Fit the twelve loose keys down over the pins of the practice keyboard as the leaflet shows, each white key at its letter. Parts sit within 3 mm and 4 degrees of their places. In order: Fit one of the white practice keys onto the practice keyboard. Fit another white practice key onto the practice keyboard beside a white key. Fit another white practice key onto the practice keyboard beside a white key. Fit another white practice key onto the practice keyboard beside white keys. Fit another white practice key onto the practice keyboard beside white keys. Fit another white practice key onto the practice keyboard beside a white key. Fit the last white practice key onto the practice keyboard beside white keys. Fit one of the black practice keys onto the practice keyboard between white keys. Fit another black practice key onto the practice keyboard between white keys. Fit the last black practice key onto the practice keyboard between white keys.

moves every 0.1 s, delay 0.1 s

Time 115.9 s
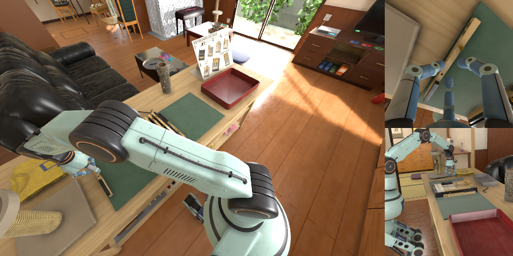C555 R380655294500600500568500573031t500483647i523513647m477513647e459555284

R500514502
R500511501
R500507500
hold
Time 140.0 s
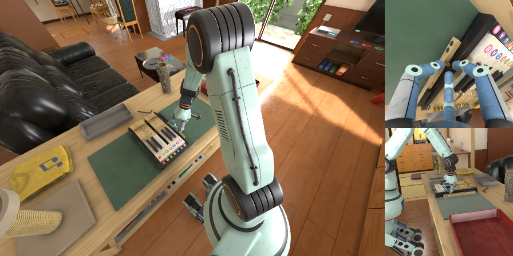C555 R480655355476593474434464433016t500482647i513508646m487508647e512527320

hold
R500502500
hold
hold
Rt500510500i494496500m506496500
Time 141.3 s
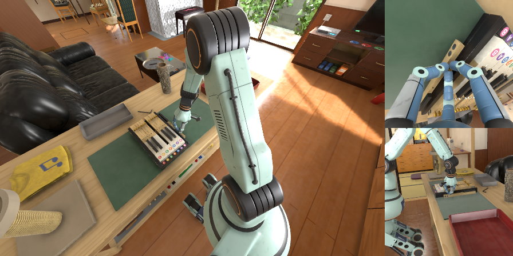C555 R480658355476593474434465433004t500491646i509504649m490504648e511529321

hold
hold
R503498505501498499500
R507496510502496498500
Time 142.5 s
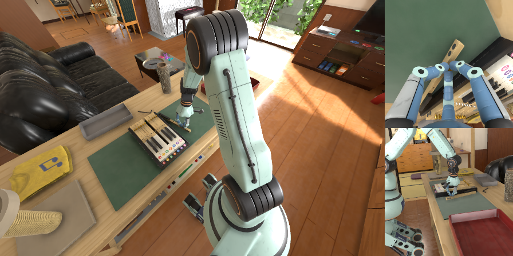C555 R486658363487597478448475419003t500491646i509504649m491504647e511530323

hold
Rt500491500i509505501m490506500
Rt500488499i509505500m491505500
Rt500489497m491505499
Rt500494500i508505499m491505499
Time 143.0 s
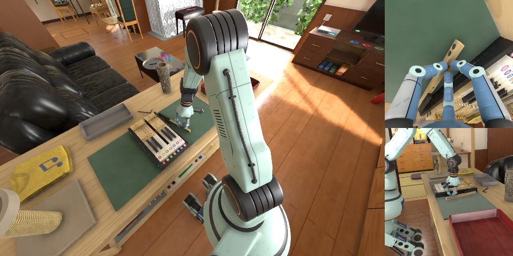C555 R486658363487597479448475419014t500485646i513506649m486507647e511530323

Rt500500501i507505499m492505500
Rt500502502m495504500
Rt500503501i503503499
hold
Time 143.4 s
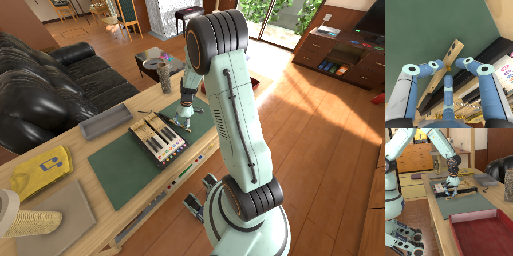C555 R486658363487597479448475419030t500481646i522512648m477512646e511530323

hold
R498485501501500499500
R494473503504500496500
R482480507512499491500
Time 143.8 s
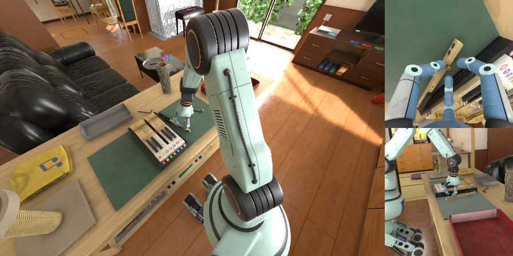C555 R485655363487597479447476419031t500483646i523513647m477513646e512529321

R471494512517499488500
R476508510513499492500
R489516505506499497500
R498512501
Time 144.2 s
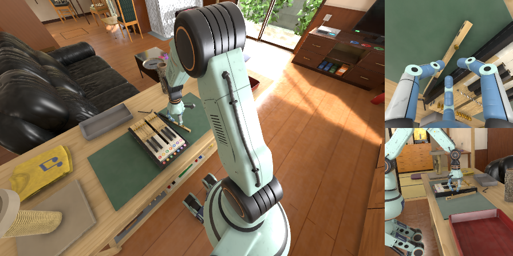C555 R477652368501600498447499415031t500483646i523513647m477513646e507526315

R500504500
hold
hold
R500508501501500500500
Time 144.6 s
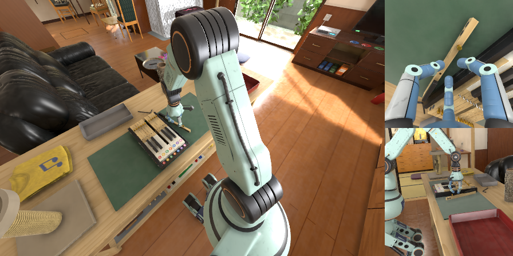C555 R476655368501600499447500415031t500483646i523513647m477513646e505528316

R500515501501500499500
R500516501
R500512500
R500507500
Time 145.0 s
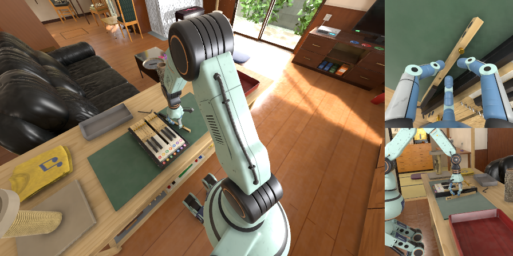C555 R476660368502600500447501415031t500483646i523513647m477513646e503530318

hold
hold
hold
Rt500507500i496497500m505497500
hold
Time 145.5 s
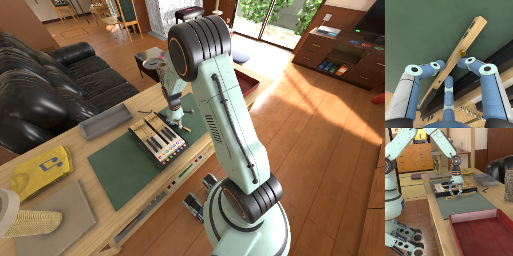C555 R476661368502600500447501415031t500483646i523513647m477513646e503531319

hold
Rt500507499i496497499m504498500
Rt500510498i495496499m505496500
Rt500513497i493495498m506495499
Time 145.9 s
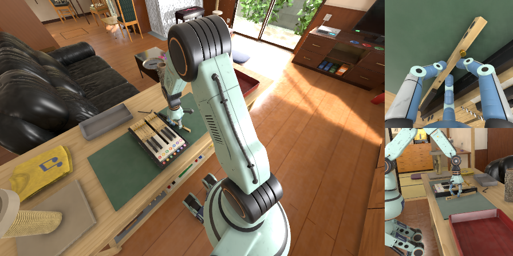C555 R476661368502600500447501415023t500487648i520512647m481512647e503531319

Rt500515495i493493497m506493498
Rt500515492i493492496m506492496
Rt500515489i494490495m505490495
hold
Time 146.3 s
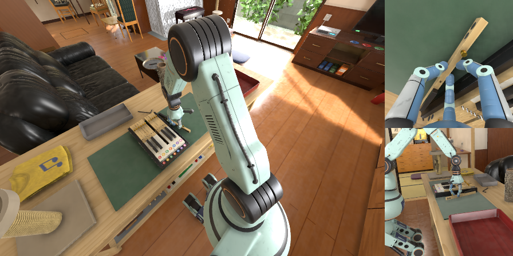C555 R476661368502600500447501415020t500490648i517513647m482513648e503531319

hold
hold
R501485500
R500470500500501500500
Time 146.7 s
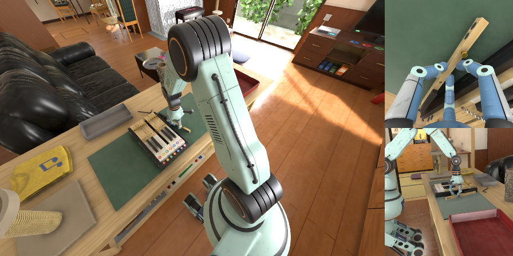C555 R476661368502600500447501415020t500490646i517513646m482513647e503531319

R498459499500506500500
R494455498500512500500
R489465496499527500500
R486480495499541500500
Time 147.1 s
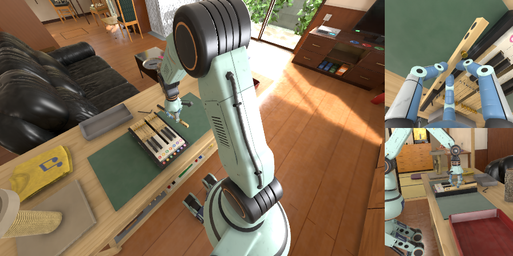C555 R474643368502600500435502424020t500490646i517513646m482513647e507524311

R484490496499546500500
R484495495499547501500
R484498495499548501500
R485499496499548501500
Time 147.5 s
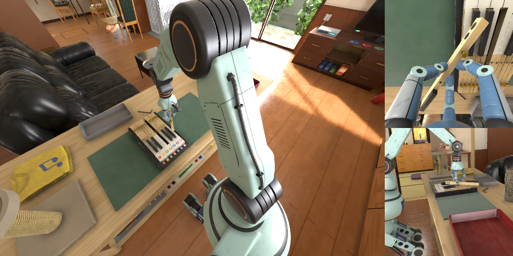C555 R468639365501600498403501475020t500490646i517513646m482513647e506523309

R485500496499548501500
R486501496499547501500
R486501496499548501500
R486500495499548501500
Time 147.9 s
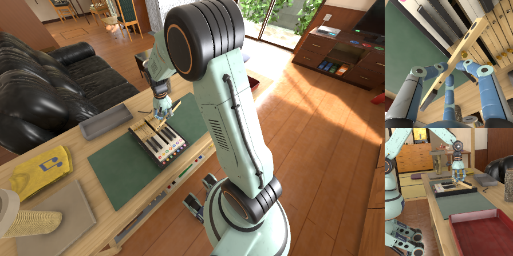C555 R461639363499600497416501554020t500490646i517513646m482513647e504524309

R486500495500548501500
R486500496500547501500
R486500495500547501500
R485500495500547501500
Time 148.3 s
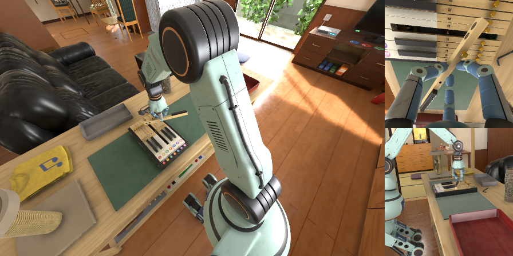C555 R455639361497600499473500596020t500490646i517513646m482513647e502524308

R484500495500547501500
R482501495500547501500
R480502494500546501500
R478505493500543501500
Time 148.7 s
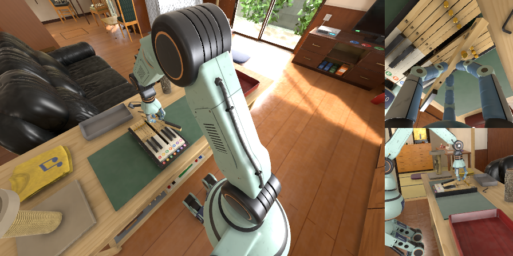C555 R447639359497600502543500590020t500490646i517513646m482513647e499525307

R481510494500526501500
R487514496500509501500
R494510498
hold
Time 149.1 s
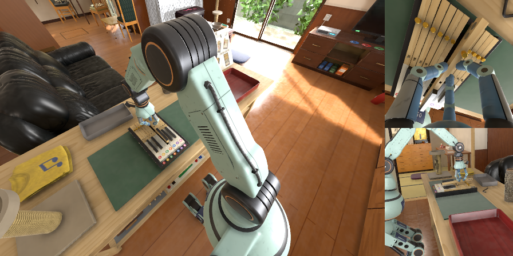C555 R440644356497600503570500571020t500490646i517513646m482512647e494528308

R500500500
R500500500
R500501500
R500502500502500498500
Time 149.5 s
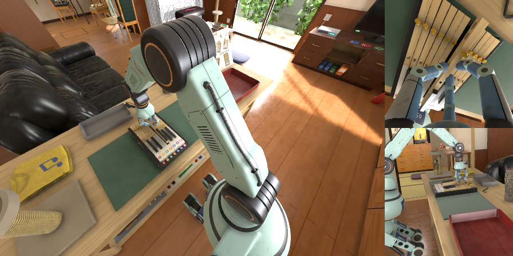C555 R440644356497600503570500572020t500490646i517513646m482512647e494529308

R499504499503500497500
R498505499503500497500
R499504499
R500503500
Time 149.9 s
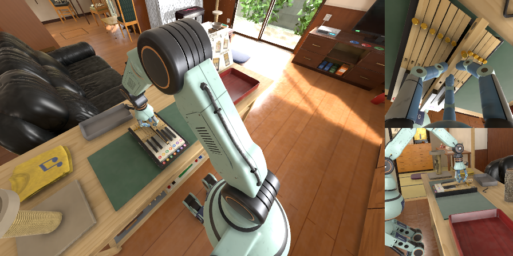C555 R440646356500600507570495571020t500490646i517513646m482512647e493530308

R500504500
R500506500
R500506500
R500505500
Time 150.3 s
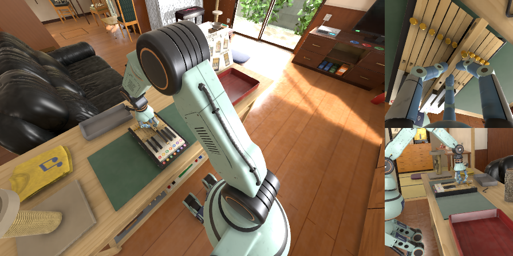C555 R440648356500600507570495571019t500490646i517513646m482512647e492530308

R500505500501500501500
R500504500501500502500
R501502500
hold
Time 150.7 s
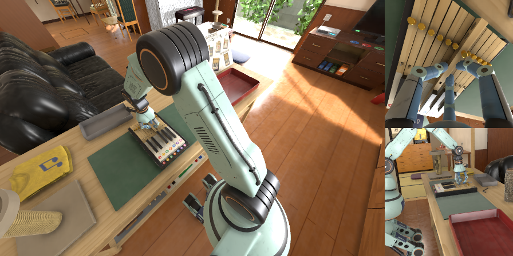C555 R440650356499600508570495571019t500490646i517513646m482512647e491531309

hold
Rt500495500i506503500m496502500
Rt500489500i510506500m493504500
Rt500487499i510506499m491505500
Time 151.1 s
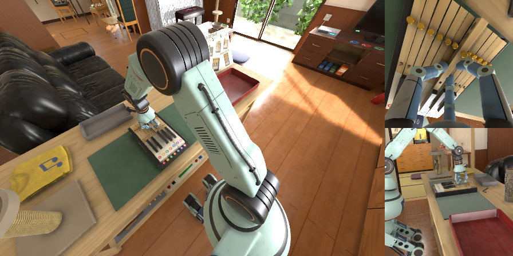C555 R440650356499600508570495571023t500487646i518513646m481513646e491531309

Rt500490499i508505499
Rt500499500i500499500m499500500
Rt500505501i497496501m502497500
hold
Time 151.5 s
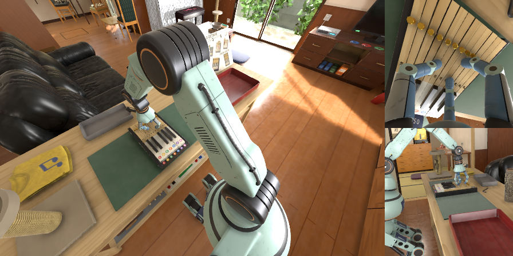C555 R440650356499600508570495571040t500478646i526518646m475517646e491531308

hold
Ri499498500
Rt500501500
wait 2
R500483500502500503500t500483500i507504500m493503500
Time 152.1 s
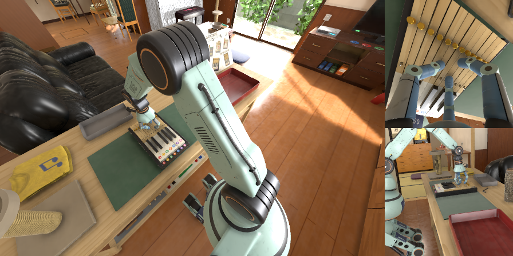C555 R440650356499600508570495571032t500483646i523514646m477514646e491531308

R501463500505500507500t500471500i517510500m483509500
R507450502510500512500t500468500i521512500m479512500
R513446507513501516500
R524452516513504515500
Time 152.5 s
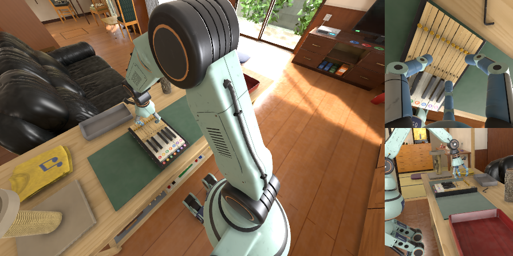C555 R441633358485597519570497571075t500454647i539523647m461522647e501521302

R535462525512507511500
R541474532510510506500
R545482536508511503500t500499500
R547487538506512502500
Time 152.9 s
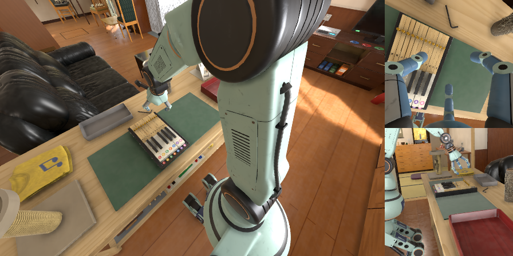C555 R456618370474589537579498562087t500448647i545526646m455526646e516512292

R548487538506513501500
R547487537507512501500
R546488537507512501500
R546488537507512500500
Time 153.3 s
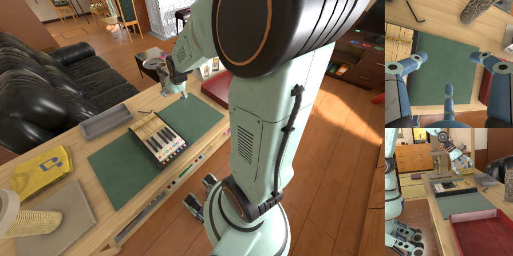C555 R474613385478585548587496548088t500448647i545526646m455526646e521510291

R546488538508511500500
R544489536508510500500
R541489533507509499500
R534491527505508499500
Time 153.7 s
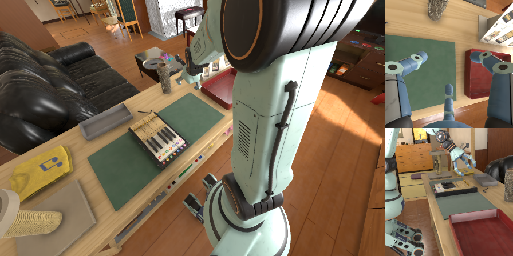C555 R496606403486578561595492531088t500448647i545526646m455526646e523510293

R526494520504506499500
R515497512
R505499504501501500500
hold
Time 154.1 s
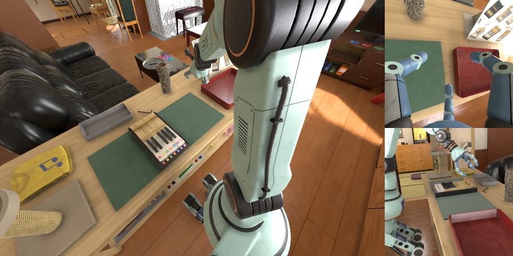C555 R505604411491575565597490524088t500448647i545526646m455526646e524511296

hold
R500501500
hold
hold
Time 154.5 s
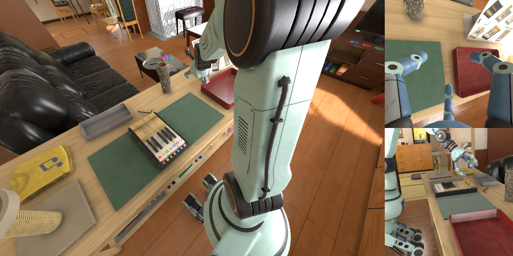C555 R505604411491575565597491524088t500448647i545526646m455526646e524511296

hold
hold
hold
hold
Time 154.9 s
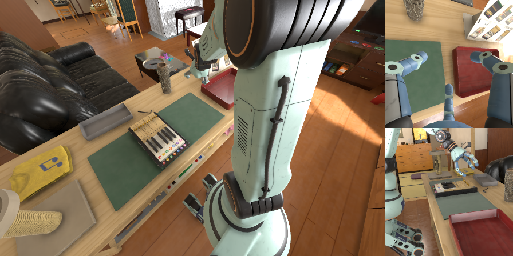C555 R505604411491575565597491524088t500448647i545526646m455526646e524511296

hold
hold
hold
hold
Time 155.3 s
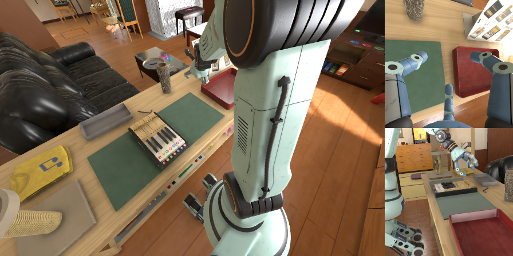C555 R505604411491575565597491524088t500448647i545526646m455526646e524511296

done
